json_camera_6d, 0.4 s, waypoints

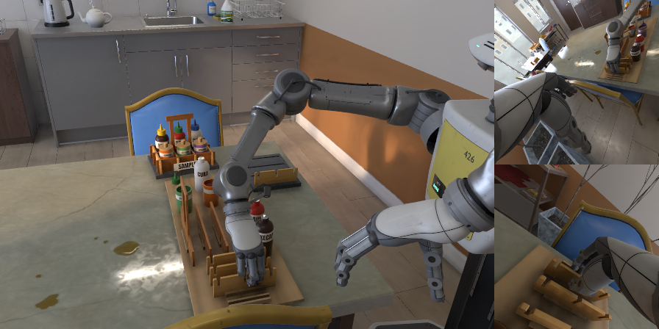R 11 262 1009, 1 91 41, 27 39 -88, 14, tips 16 35 134, 26 66 135, 7 66 135, -11 44 71. L 199 157 589, -1 88 47, 94 17 -30, 104, tips 9 10 133, 25 -112 135, 7 -113 135, -11 -113 131. Base. Camera 763, 1 -88 -47
{"right": {"position": [0.011, 0.262, 1.009], "rotation": [0.964, -0.116, 0.241, 0.268, 0.391, -0.881], "gripper": 0.014, "thumb": [0.016, 0.035, 0.134], "index": [0.026, 0.066, 0.135], "middle": [0.007, 0.066, 0.135], "ring": [-0.011, 0.044, 0.071]}, "left": {"position": [0.199, 0.157, 0.589], "rotation": [0.343, -0.439, 0.830, 0.939, 0.173, -0.297], "gripper": 0.104, "thumb": [0.009, 0.010, 0.133], "index": [0.025, -0.112, 0.135], "middle": [0.007, -0.113, 0.135], "ring": [-0.011, -0.113, 0.131]}, "base": [0.000, 0.000, 0.000]}

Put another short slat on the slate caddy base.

{"right": {"position": [0.011, 0.262, 1.009], "rotation": [0.964, -0.116, 0.241, 0.268, 0.391, -0.881], "gripper": 0.004, "thumb": [0.017, 0.041, 0.134], "index": [0.026, 0.059, 0.135], "middle": [0.007, 0.060, 0.135], "ring": [-0.011, 0.044, 0.071]}, "left": {"position": [0.199, 0.158, 0.589], "rotation": [0.343, -0.439, 0.831, 0.939, 0.173, -0.297], "gripper": 0.104, "thumb": [0.009, 0.010, 0.133], "index": [0.025, -0.112, 0.135], "middle": [0.007, -0.113, 0.135], "ring": [-0.011, -0.113, 0.131]}, "base": [0.000, 0.000, 0.000]}
